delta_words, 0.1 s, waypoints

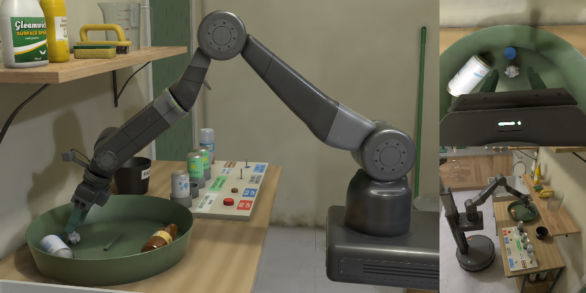R -360 478 1158, -47 88 5, 11 0 99, 62. Base. Camera 538, 0 24 97, 100 1 0

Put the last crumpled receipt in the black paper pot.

R left 2 down 11 near 1 B501500500
